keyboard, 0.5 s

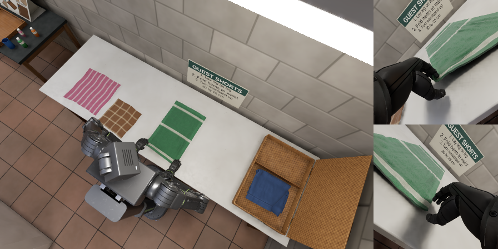R -48 1543 239, 10 98 18, 48 -20 85, 33, tips 12 17 104, 18 62 105, 3 63 105, -10 62 102, -23 64 92. L -278 1543 386, 12 98 17, -56 21 -80, 33, tips 13 -17 105, 17 -61 106, 3 -63 106, -10 -63 102, -23 -65 92. Base. Camera 1583, 3 94 34, 100 -3 0

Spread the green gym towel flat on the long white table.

R> d11 r58 w18 k3 e1 j2 z7 thumb 0 -2 0 index 0 2 0 middle 0 1 0 ring 0 2 0 little 0 2 0 L> d11 r58 w18 k2 j2 z10 thumb 0 2 0 index 1 -5 0 middle 0 -3 -1 ring 0 -1 0 little 0 -2 0
